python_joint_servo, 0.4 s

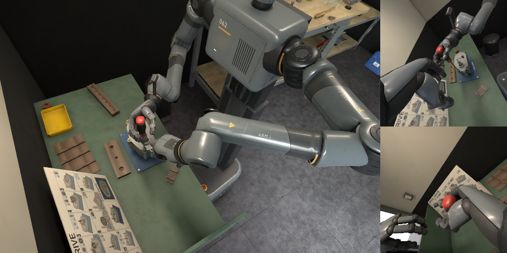R joints -5 29 -42 118 -21 -17 143, 501 14 1147, 31 95 0, 92 -30 -27, 28, tips 17 24 123, 26 69 125, 6 69 125, -15 69 121. L joints 68 83 -70 125 110 -46 -29, 491 141 1164, 0 -1 -100, -22 97 -1, 58, tips 16 -9 124, 27 -84 125, 6 -84 125, -13 -40 67. Torso joints 843. Base. Camera 698 393 1807, -42 -39 -82, -77 62 10
right.servo_j([-0.079, 0.507, -0.732, 2.060, -0.373, -0.302, 2.487])
right.gripper.move(0.028)
right.move_thumb(0.017, 0.024, 0.123)
right.move_index(0.026, 0.069, 0.125)
right.move_middle(0.006, 0.069, 0.125)
right.move_ring(-0.015, 0.069, 0.121)
left.servo_j([1.186, 1.457, -1.217, 2.174, 1.916, -0.808, -0.510])
left.gripper.move(0.058)
left.move_thumb(0.016, -0.009, 0.124)
left.move_index(0.027, -0.084, 0.125)
left.move_middle(0.006, -0.084, 0.125)
left.move_ring(-0.013, -0.040, 0.067)
torso.move(0.843)
base.move(0.000, 0.000, 0.000)

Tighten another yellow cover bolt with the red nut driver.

right.servo_j([0.511, 1.036, -1.153, 1.912, 0.051, 0.296, 2.582])
right.gripper.move(0.029)
right.move_thumb(0.017, 0.024, 0.124)
right.move_index(0.025, 0.069, 0.125)
left.servo_j([1.184, 1.460, -1.216, 2.173, 1.921, -0.808, -0.516])
left.move_thumb(0.017, -0.009, 0.123)
